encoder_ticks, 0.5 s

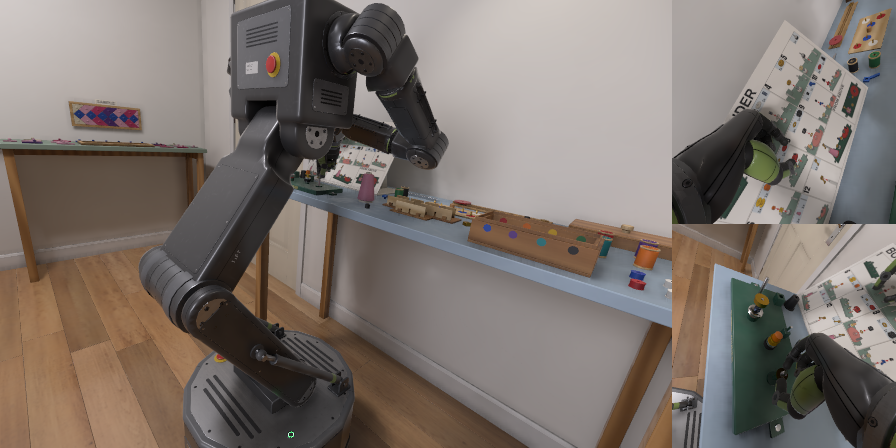R joints 53 7 -89 116 27 -77 51, 280 146 844, -3 2 -100, 58 81 0, 7, tips 18 30 107, 18 61 108, 7 44 66, -10 41 59, -22 41 53. L joints 56 63 -44 109 81 -71 -2, 484 263 995, 1 0 -100, -77 64 0, 13, tips 15 -27 124, 15 -67 125, 6 -44 74, -10 -41 66, -21 -40 60. Torso joints 421. Base. Camera -481 -636 1005, 71 64 -28, 69 -72 9
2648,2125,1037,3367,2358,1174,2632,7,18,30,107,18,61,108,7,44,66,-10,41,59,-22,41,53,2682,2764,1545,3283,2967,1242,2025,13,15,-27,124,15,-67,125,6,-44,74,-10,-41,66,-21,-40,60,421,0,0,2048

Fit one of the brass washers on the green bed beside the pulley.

2641,2128,1032,3362,2350,1182,2630,0,18,34,106,19,57,106,7,44,66,-10,42,58,-21,41,53,2682,2764,1545,3283,2967,1242,2025,12,15,-27,124,15,-67,125,6,-44,74,-10,-41,66,-21,-39,59,421,0,0,2048
